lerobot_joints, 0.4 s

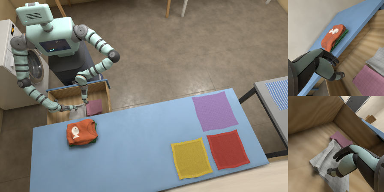R joints 48 27 -64 63 107 -55 -49, 442 -55 641, -10 1 -99, 4 100 1, 34, tips 13 16 105, 18 63 105, 4 63 106. L joints 75 58 -82 120 60 -82 110, 484 134 866, 0 0 -100, -100 9 0, 30, tips 12 -18 104, 18 -61 105, 3 -61 105. Torso joints 236. Base. Camera 1142 459 2147, -42 10 -90, 22 98 0
{"right_j1.pos": 47.6, "right_j2.pos": 26.6, "right_j3.pos": -64.1, "right_j4.pos": 62.7, "right_j5.pos": 107.0, "right_j6.pos": -55.3, "right_j7.pos": -48.6, "right_grip.pos": 42, "right_thumb_x.pos": 12.6, "right_thumb_y.pos": 16.3, "right_thumb_z.pos": 104.6, "right_index_x.pos": 17.6, "right_index_y.pos": 62.5, "right_index_z.pos": 105.4, "right_middle_x.pos": 3.6, "right_middle_y.pos": 62.6, "right_middle_z.pos": 105.6, "left_j1.pos": 75.0, "left_j2.pos": 57.7, "left_j3.pos": -82.4, "left_j4.pos": 119.7, "left_j5.pos": 59.6, "left_j6.pos": -81.9, "left_j7.pos": 110.1, "left_grip.pos": 37, "left_thumb_x.pos": 12.3, "left_thumb_y.pos": -18.3, "left_thumb_z.pos": 104.4, "left_index_x.pos": 17.8, "left_index_y.pos": -60.6, "left_index_z.pos": 105.3, "left_middle_x.pos": 3.3, "left_middle_y.pos": -60.9, "left_middle_z.pos": 105.3, "t1.pos": 236.1, "forward.pos": 0.0, "left.pos": 0.0, "turn_left.pos": 0.0}

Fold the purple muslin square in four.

{"right_j1.pos": 45.8, "right_j2.pos": 27.0, "right_j3.pos": -64.7, "right_j4.pos": 64.5, "right_j5.pos": 104.8, "right_j6.pos": -53.5, "right_j7.pos": -48.2, "right_grip.pos": 42, "right_thumb_x.pos": 12.7, "right_thumb_y.pos": 16.0, "right_thumb_z.pos": 104.7, "right_index_x.pos": 17.5, "right_index_y.pos": 61.7, "right_index_z.pos": 105.3, "right_middle_x.pos": 3.7, "right_middle_y.pos": 61.9, "right_middle_z.pos": 105.5, "left_j1.pos": 75.2, "left_j2.pos": 56.6, "left_j3.pos": -82.2, "left_j4.pos": 120.1, "left_j5.pos": 61.7, "left_j6.pos": -87.4, "left_j7.pos": 117.0, "left_grip.pos": 38, "left_thumb_x.pos": 12.4, "left_thumb_y.pos": -17.5, "left_thumb_z.pos": 104.5, "left_index_x.pos": 17.8, "left_index_y.pos": -60.9, "left_index_z.pos": 105.3, "left_middle_x.pos": 3.3, "left_middle_y.pos": -60.2, "left_middle_z.pos": 105.5, "t1.pos": 236.3, "forward.pos": 0.0, "left.pos": -0.2, "turn_left.pos": 0.0}
